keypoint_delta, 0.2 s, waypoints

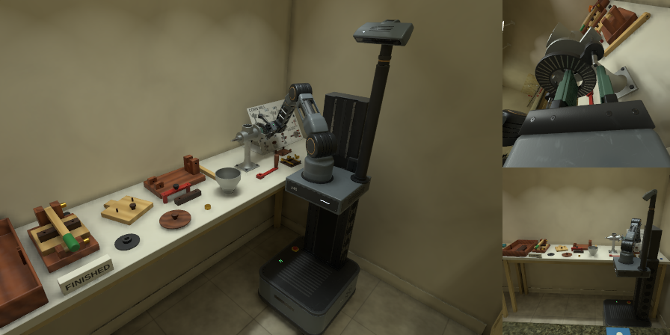R 52 575 1610, -70 0 -72, -55 63 54, 34. Base. Camera 745, 1 44 90, 100 -2 0

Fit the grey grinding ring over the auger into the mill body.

R504500505500500499500500499 B500500500
